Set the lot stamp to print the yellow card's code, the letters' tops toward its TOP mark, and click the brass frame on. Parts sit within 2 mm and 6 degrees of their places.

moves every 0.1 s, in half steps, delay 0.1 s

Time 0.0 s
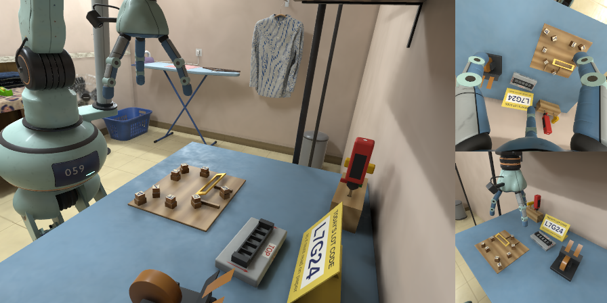C524 R462526386499600500558500581142t500418647i571541647m429541647e395443438

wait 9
Rt500501500i499499500m501499500
Rt500503500i494497501m506497501
Rt500521506i478488506m522488506
Rt500522505i478488505m522488505
Rt500520505i478487504m522487504
Rt500512501i478487501m522487501
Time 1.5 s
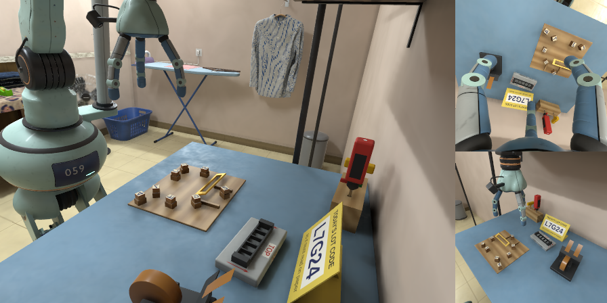C524 R462526386499600500558500581105t500438652i552530652m448530652e395443438

Rt500509500i479487499m521487499
Rt500507499i479488497m521488497
Rt500509498i479488495m521488495
Rt500511496i483491495m517491495
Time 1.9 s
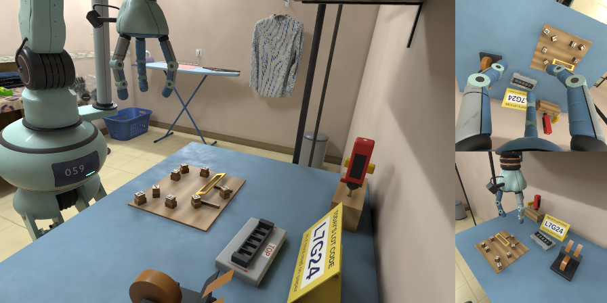C524 R462526386499600500558500581059t500449652i527516651m473516651e395443438

Rt500512496i489494497m511494497
Rt500509496
hold
hold
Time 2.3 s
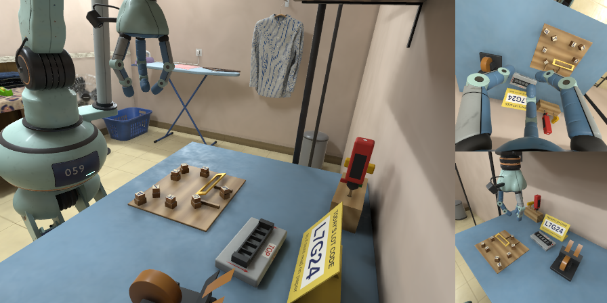C524 R462526386499600500558500581030t500463647i514508647m486508647e395443438

B501497501
B502493504
B503487507
B504482510
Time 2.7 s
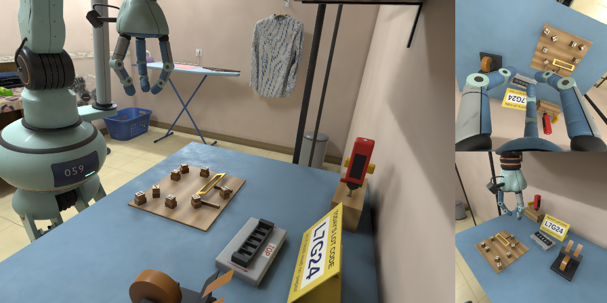C524 R462526385499600500558500582029t500464646i513508647m487508647e395443435

B505477512
B506473515
B508470517
B509468518
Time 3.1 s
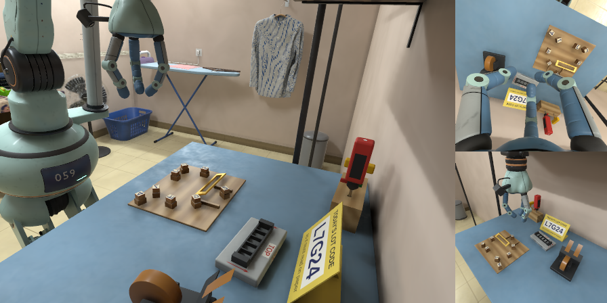C524 R460526378499600500554500584029t500464646i513508647m487508647e391443425

B509466519
B509464520
B509464520
B508464520
